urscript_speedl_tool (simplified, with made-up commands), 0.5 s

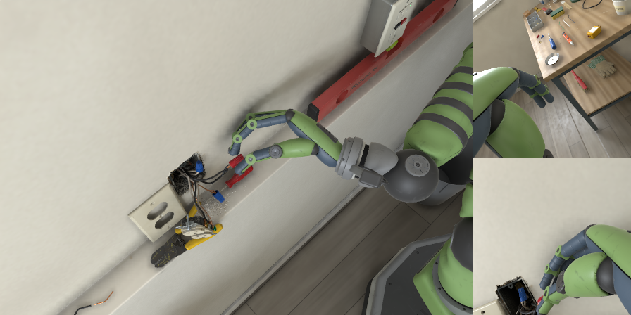R -29 572 284, -93 32 -18, -31 -40 86, 15, tips 14 26 147, 23 56 144, 6 57 144. L 221 562 -234, 0 100 0, 75 0 66, 118, tips 15 27 141, 23 -110 144, 6 -110 144. Camera 688, -6 89 45, 100 6 0

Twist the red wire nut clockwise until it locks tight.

right: speedl(in_tool([-0.005, 0.000, -0.001, -0.08, 0.43, -1.24]), a=5)
right: rq_move(223)
right: set_thumb([0.000, 0.000, 0.000])
right: set_index([0.000, 0.000, 0.000])
right: set_middle([0.000, 0.000, 0.000])
left: speedl(in_tool([0.000, 0.001, 0.000, 0.00, 0.00, 0.00]), a=5)
left: rq_move(0)
left: set_thumb([0.000, 0.000, 0.000])
left: set_index([0.000, 0.000, 0.000])
left: set_middle([0.000, 0.000, 0.000])
